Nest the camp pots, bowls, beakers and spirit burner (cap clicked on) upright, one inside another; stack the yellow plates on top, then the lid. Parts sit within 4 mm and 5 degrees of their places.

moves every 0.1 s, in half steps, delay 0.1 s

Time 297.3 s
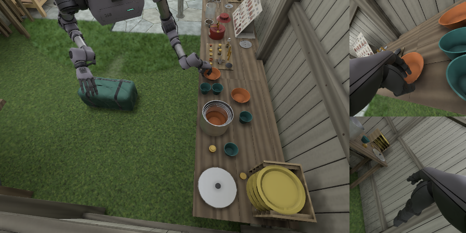C559 R375694412504583445558453434096t515488623i526606624m505606625r484606622l460602603e323656525 L557751496508600504409509459026t515474624i522433625m505433625r489460566l473462559e485682548

L500518500
hold
hold
Lt500498500m500501500
Lt500495500i500503500m500504500
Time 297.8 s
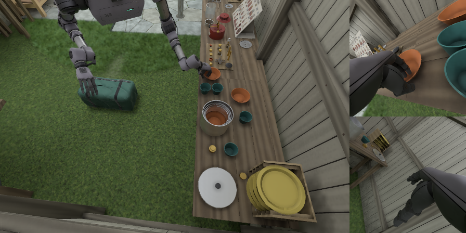C559 R375694412504583445558453434096t515488623i526605624m505606625r484606622l460602603e323656525 L557753496508600504409509459025t515473624i522433625m505433625r489460566l473462559e484682547

Lt500495500
Lt500495500i500503500m500504500
Lt500495500i500504500m500504500
Lt500496500m500504500
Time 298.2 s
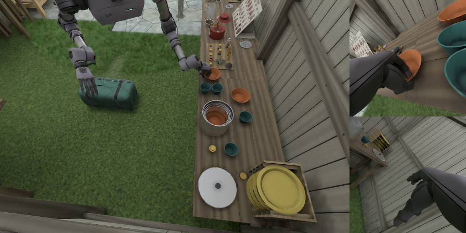C559 R375694412504583445558453434096t515488623i526606624m505606625r484606622l460602603e323656525 L557753496508600504409509459015t515467625i522437625m505438625r489460566l473462559e484682547

Lt500495500i500504500m500505500
Lt500495500i500504500m500505500
Lt500495500i500504500m500505500
Lt500499500i500504500m500502500
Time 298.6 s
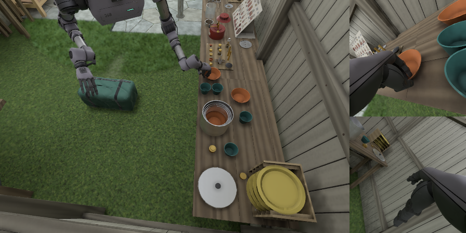C559 R375694412504583445558453434096t515488623i526605624m505606625r484606622l460602603e323656525 L557753496508600504409509459005t515463625i521442625m505443626r489460566l473462559e484682547

Lt500500499i500504500m500500499
Li500504500m500500499
Lt500497499i500499500m500501499
Lt500491498i500502499m500504499r500500499
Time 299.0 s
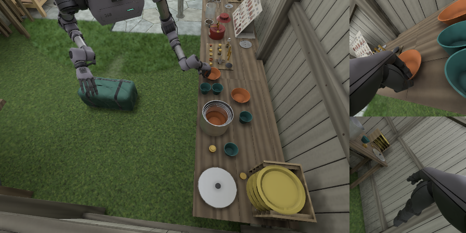C559 R375694412504583445558453434096t515488623i526606624m505606625r484606622l460602603e323656525 L557753496508600504409509459005t515464624i521444625m505443625r489460566l473462559e484682547

Lt501484495i500505497m500507497r500500497l500500497
Lt502482493i499508497m500509496
Lt502483494r500500497
Lr500500497l500500498
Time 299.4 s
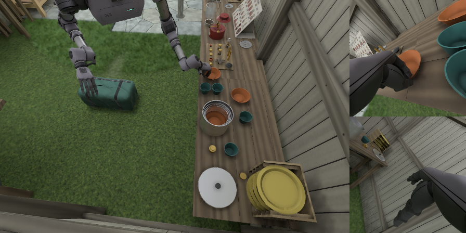C559 R375694412504583445558453434096t515488623i526606624m505606625r484606622l460602603e323656525 L557753496509600504409510459001t515460624i521445625m505443625r489460563l473462556e484682547

L498500500m500510496l500500498
L498480500r500500497l500500498
L498456500l500499498
L500428502t502485494r500499497l500499498
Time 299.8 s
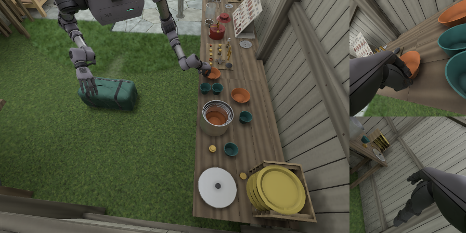C559 R375694412504583445558453434096t515488623i526605624m505606625r484606622l460602603e323656525 L556749496509600504409509459000t515459624i521445625m505446625r489460559l473462554e485682549

L502408498
L501400485500504502500t501487495i499509497m500507496r500499498l500499498
L500404469500510502500
L499420445500516502500t501489496i499510496r500499498
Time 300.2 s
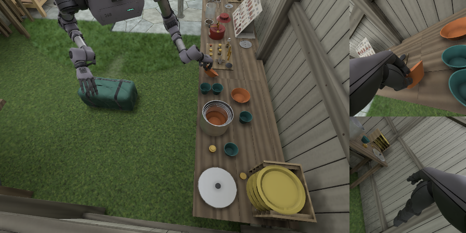C559 R375694412504583445558453434096t515488623i526606624m505606625r484606622l460602603e323656525 L556729493508600504408509462000t515457623i521444625m505446625r488458557l472461552e490679554

L498432423501524504500
L497442409501528504500
L496444407501528504500
L497446409501528504500
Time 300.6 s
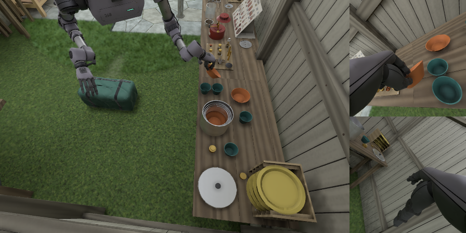C559 R375694412504583444558453434096t515488623i526605624m505606625r484606622l460602603e323656525 L556716475506600503402506479000t515458623i521444625m505446625r488458556l472461551e490683540

L497446409499528504500
L497444409499528504500
L497446411501528504500
L496446407501528504500
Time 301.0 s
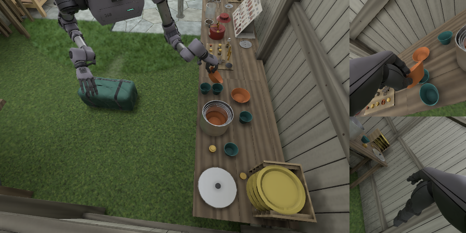C559 R375694412504583444558453434096t515488623i526605624m505606625r484606622l460602603e323656525 L555705456503600502400503500000t515458623i521444625m505446625r488458555l472461551e490685522

L496446407499528504500
L497450409498528502500
L496456403498530502500
L495470399499530504500
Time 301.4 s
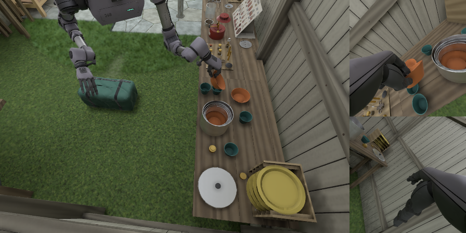C559 R375694412504583444558453434096t515488623i526605624m505606625r484606622l460602603e323656525 L554694436501600502402501521000t515458623i521444625m505446625r488458555l472461551e491683502

L497480398499532504500t501490496m500508495r500499500l500499499
L496494396501532504500
L496506396499532504500
L495518399499530504500
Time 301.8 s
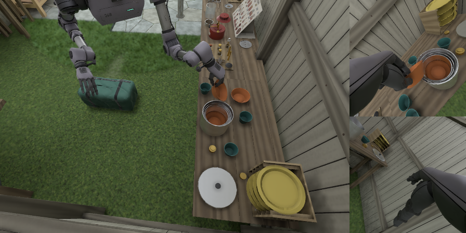C559 R375694412504583444558453434096t515488623i526606624m505606625r484606622l460602603e323656525 L553692414498600503410497543000t515458623i521445625m505446624r488457555l472460550e491677485

L497524409499528504500
L497522429498522502500
L499516455498514500500
L499510478498508500500
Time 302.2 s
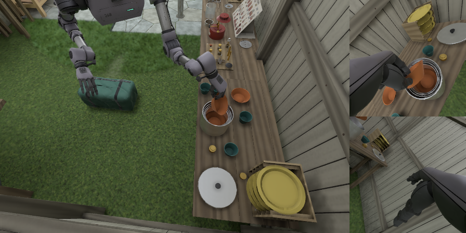C559 R375694412504583444558453434096t515488623i526606624m505606625r484606622l460602603e323656525 L553696399496600503418495557000t515458623i521445625m505446624r488457555l472460550e492672476

hold
L500502498
L500502500
hold
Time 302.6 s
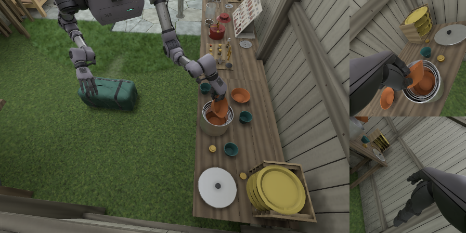C559 R375694412504583445558453434096t515488623i526605624m505606625r484606622l460602603e323656525 L552697398496600503419495558000t515458623i521445625m505446624r488457555l472460550e492672475

hold
L498518500
L494542499502498500500
L494566501
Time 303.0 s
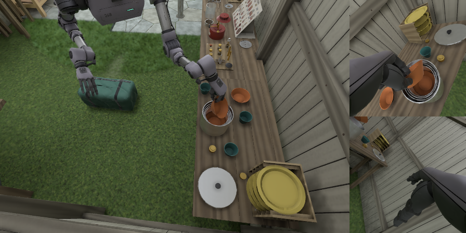C559 R375694412504583445558453434096t515488623i526605624m505606625r484606622l460602603e323656525 L552701397496600503419495558000t515458623i521445625m505446624r488457555l472460550e491672476

L498578500
L500582502
L500582500
L502576498
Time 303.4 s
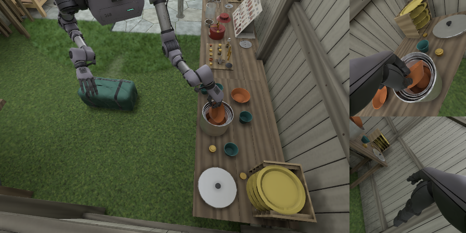C559 R375694412504583445558453434096t515488623i526605624m505606625r484606622l460602603e323656525 L552718398496600504418494558000t515458623i521445625m505446624r488457555l472460550e490674478

L503564497t501490497i499510496
L503546497
L502532500t501493498i499508497m500506497
L502518500t500497499i500502499m500502499
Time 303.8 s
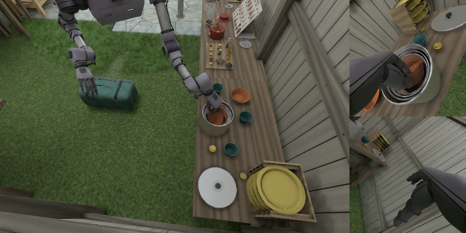C559 R375694412504583445558453434096t515488623i526606624m505606625r484606622l460602603e323656525 L552729397496600504418494558000t515459624i521445625m505446624r488457555l472460550e490674478

Lt500500499i500499500m500499500
Li500499500
Lt500501500i500499500m500499500
Lt500501500
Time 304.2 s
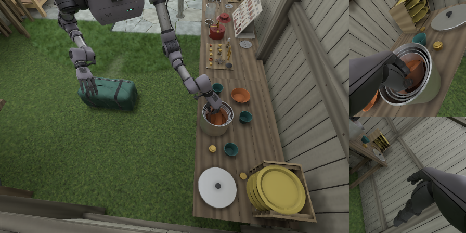C559 R375694412504583445558453434096t515488623i526605624m505606625r484606622l460602603e323656525 L552730397496600503418495558001t515460623i521443625m505444625r488457555l472460550e490674478

Lt500501500i500499500m500499500
L502500498t500504500i500497500m500496500
L505496495t500503500
L507478494
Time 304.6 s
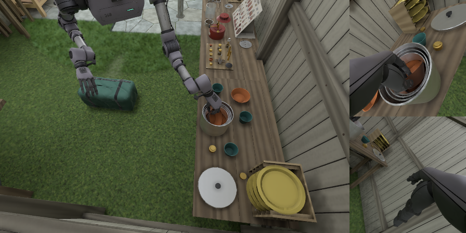C559 R375694412504583445558453434096t515488623i526605624m505606625r484606622l460602603e323656525 L553730397496600503418495558008t515464624i522440625m505441625r488457555l472460550e490673477

L509462494
L514458491t500505500i500496500m500496500r500502504l500502504
L516464488t500509501i501493500m500493500r500501505l500501504
L510478492r500501505l500501505
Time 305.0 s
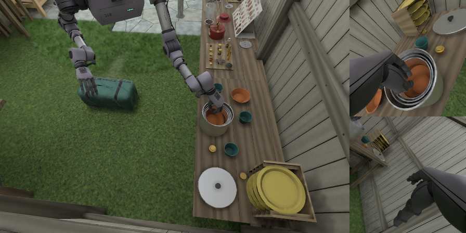C559 R375694412504583445558453434096t515488623i526606624m505606625r484606622l460602603e323656525 L555722395496600503418495558017t515468624i522436625m505437625r488458559l473461553e492671475

Lr500501505l500501505
Lt500502500r500501505
Lm500499500r500501504l500501503
L503500503t500501500
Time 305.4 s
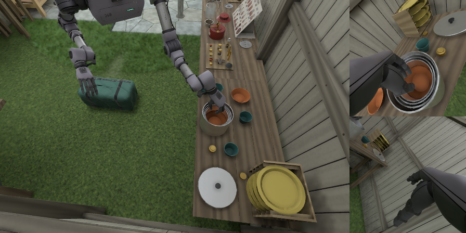C559 R375694412504583445558453434096t515488623i526605624m505606625r484606622l460602603e323656525 L556721394496600503418495558025t515473624i522433625m505433625r489459565l473462558e493671475

L514492519500498500500
L531482538500496498500
L549476559497492497500
L563478573497490495500
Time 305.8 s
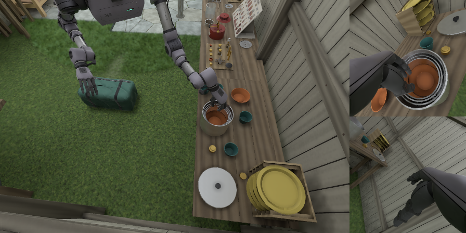C559 R375694412504583445558453434096t515488623i526605624m505606625r484606622l460602603e323656525 L562718402497600502417496555026t515473624i522433625m505433625r489460566l473463559e496673481

L569488583497490495500
L572500587497490495500
L569518585497488497500
L567532584497488495500
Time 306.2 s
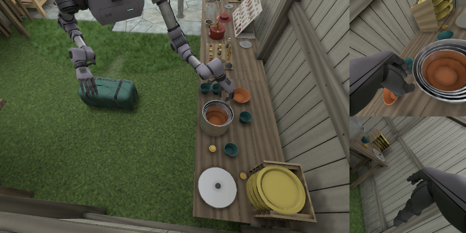C559 R375694412504583445558453434096t515488623i526605624m505606625r484606622l460602603e323656525 L576717419501600500413501548026t515473624i522433625m505433625r489460566l473463559e505676496

L564546580499490494500
L561554575499490494500
L561560573497490497500
L559560573497490495500
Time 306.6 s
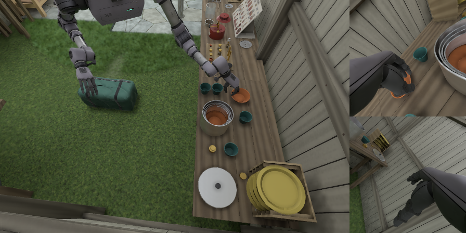C559 R375694412504583445558453434096t515488623i526605624m505606625r484606622l460602603e323656525 L590728435504600499409504542026t515473624i522433625m505433625r489460566l473463559e511676508

L558558569497490495500
L553556566497492495500
L541540550499494496500
L527526533500496498500
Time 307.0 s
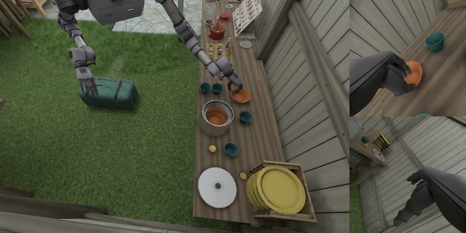C559 R375694412504583445558453434096t515488623i526606624m505606625r484606622l460602603e323656525 L601739449507600497407508536026t515473624i522433625m505433625r489460566l473463559e515675512

L514514516500498498500
L508508509500498498500
hold
hold
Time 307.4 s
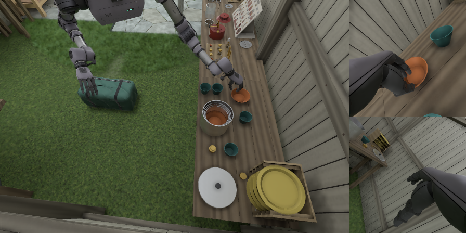C559 R375694412504583445558453434096t515488623i526606624m505606625r484606622l460602603e323656525 L603742451508600497407509535026t515473624i522433625m505433625r489460566l473463559e516674512

hold
hold
L498516500
L498534498
L498542498
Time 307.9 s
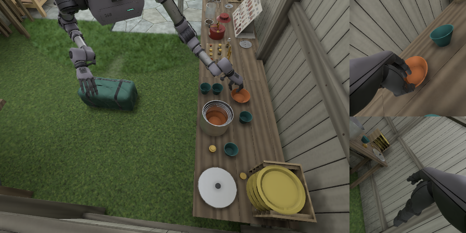C559 R375694412504583445558453434096t515488623i526605624m505606625r484606622l460602603e323656525 L603745451508600497407509535026t515473624i522433625m505433625r489460566l473463559e515674510

L500540498
L500538500
L498532500
L498518500
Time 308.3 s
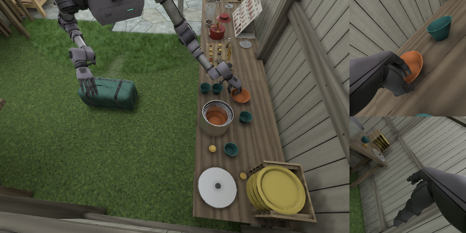C559 R375694412504583444558453434096t515488623i526606624m505606625r484606622l460602603e323656525 L603753451508600497407509535026t515473624i522433625m505433625r489460566l473463559e515673504

hold
hold
Lt500498500i500501500m500501500
Lt500495500i500505500m500504500
hold
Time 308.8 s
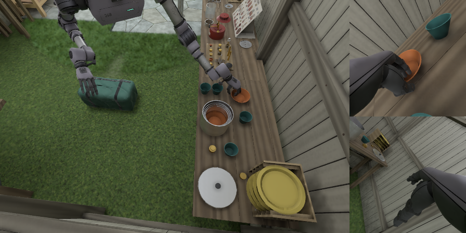C559 R375694412504583445558453434096t515488623i526605624m505606625r484606622l460602603e323656525 L602753451508600497407509535024t515472624i522433625m505433625r489460566l473463559e515673503

Lt500496500i500505500m500504500
Lt500496500i500505500m500504500
Lt500496500i500505500m500504500
Lt500496500i500505500m500504500
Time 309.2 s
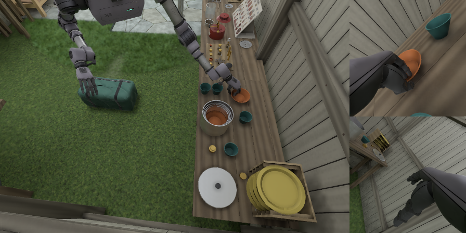C559 R375694412504583445558453434096t515488623i526605624m505606625r484606622l460602603e323656525 L602753451508600497407509535012t515467624i522440625m505439625r489460566l473463559e515673503

Lt500496500i500505500m500504500
Lt500496500i500505500m500504500
Lt500495500i499506500m500504500
Lt500500499i500500499m500505500
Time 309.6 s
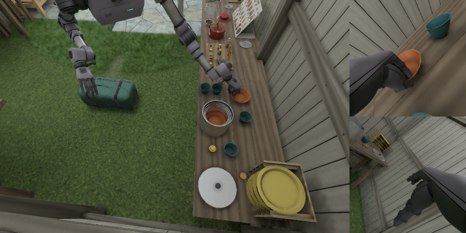C559 R375694412504583445558453434096t515488623i526605624m505606625r484606622l460602603e323656525 L602753451508600497407509535004t515464625i521445626m505444625r489460566l473463559e515673503

Lt500501499i500500499m500502500
Lt501491497i499506498m500502498
Lt502483495i499510497m500504497r500500497l500500498
Lt502479493i499511496m500507496
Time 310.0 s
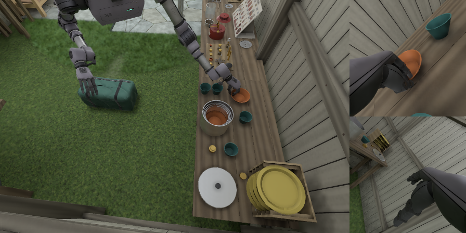C559 R375694412504583445558453434096t515488623i526606624m505606625r484606622l460602603e323656525 L602753451508600497407509535003t515464624i521446626m505445625r489460565l473463559e515673503

Li499511496r500500497l500500497
L500498500t502482494r500500497
L500478500l500500498
L502452502r500500497l500500498
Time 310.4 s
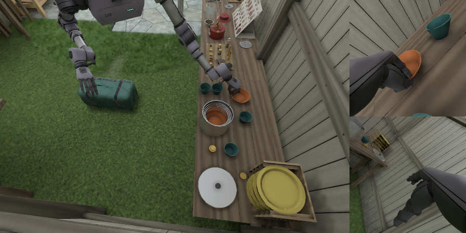C559 R375694412504583445558453434096t515488623i526605624m505606625r484606622l460602603e323656525 L603752451509600497407509535001t515462624i521446626m505445625r489459561l473462556e515674505

L500422502
L500402498i499512495r500499497l500499498
L489396486500506502500
L478396474500512502500t502487495m500507496r500499498l500499498
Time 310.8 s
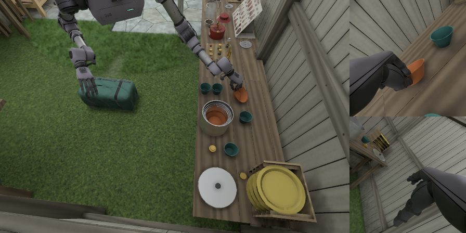C559 R375694412504583445558453434096t515488623i526605624m505606625r484606622l460602603e323656525 L602736451509600497407509535000t515459624i521447626m505445625r488459558l473462554e517674517

L462406457503520503500
L449416445503526505500
L445422436503528505500r500499499l500499499
L443422434503528503500
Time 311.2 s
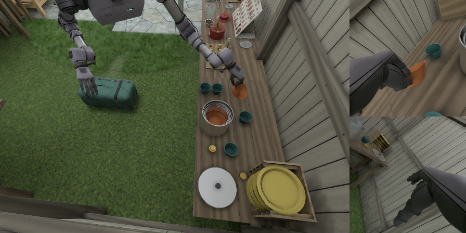C559 R375694412504583445558453434096t515488623i526606624m505606625r484606622l460602603e323656525 L593717442506600498413506549000t515459623i521447626m505445625r488458556l473461552e517674518

L443424434503528503500
L442426437503530505500
L441430433505530505500
L438438429505532505500
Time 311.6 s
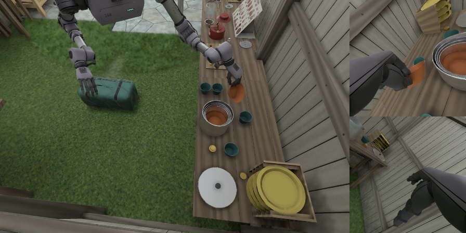C559 R375694412504583444558453434096t515488623i526606624m505606625r484606622l460602603e323656525 L581702429503600499425503566000t515459623i521447626m505445625r488457556l472460551e516674508

L431454425503534505500
L428472423503536505500
L428494421505536505500
L433510424505534505500t502488495i499513494l500499499
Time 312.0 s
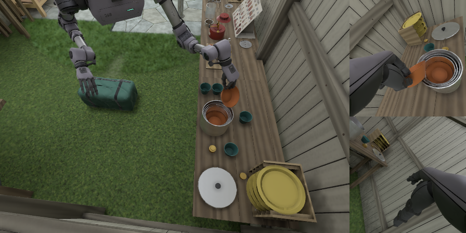C559 R375694412504583444558453434096t515488623i526605624m505606625r484606622l460602603e323656525 L567693413500600502444498583000t515459623i521447626m505445625r488457556l472460551e509673492

L449516443503524503500
L466516464500516502500
L482512483500508502500
L492506491500504502500
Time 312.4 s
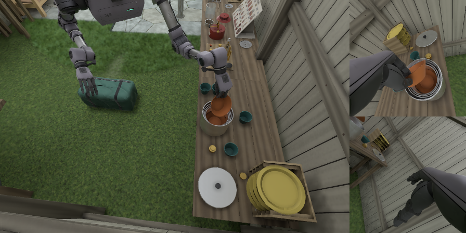C559 R375694412504583444558453434096t515488623i526605624m505606625r484606622l460602603e323656525 L557697402498600505458495591000t515459623i521447625m505446625r488457556l472459550e504672485

hold
hold
hold
hold
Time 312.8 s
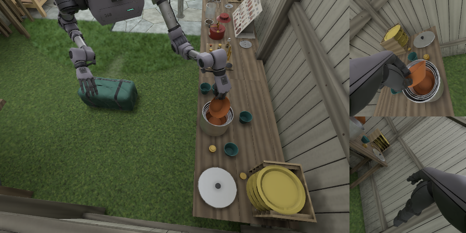C559 R375694412504583445558453434096t515488623i526605624m505606625r484606622l460602603e323656525 L556697402497600505459495591000t515459623i521447625m505446625r488457556l472459550e504672484

hold
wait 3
L505518503
L508538507500500498500
L505562505t502488497i499513495
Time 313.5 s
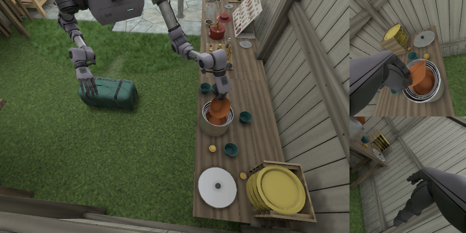C559 R375694412504583445558453434096t515488623i526606624m505606625r484606622l460602603e323656525 L557701402498600505459495591000t515459623i521447625m505446625r488457556l472459550e504673486

L500574502
L498582500
L500578498
L502572498
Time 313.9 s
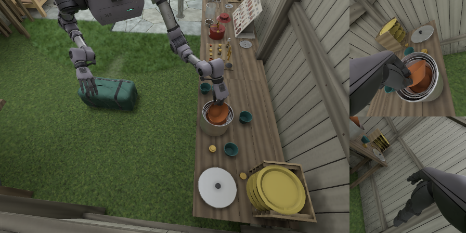C559 R375694412504583445558453434096t515488623i526605624m505606625r484606622l460602603e323656525 L557717403498600505459495591000t515459624i521447626m505446625r488457556l472459550e501675487

L503560495
L502544498
L500530498t502491497i499510496m500505498
L500516498t501497499i500504499m500502499
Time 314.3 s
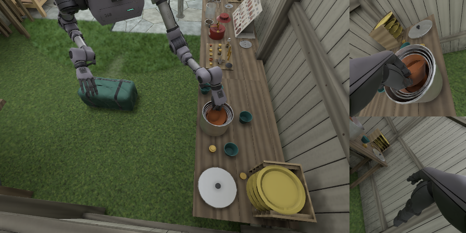C559 R375694412504583445558453434096t515488623i526605624m505606625r484606622l460602603e323656525 L558727402498600505459495591000t515459624i521447626m505445625r488457556l472459550e501674486

L500506500t500501500i500499500m500499500
hold
Lt500501500i500499500m500499500
Lm500499500
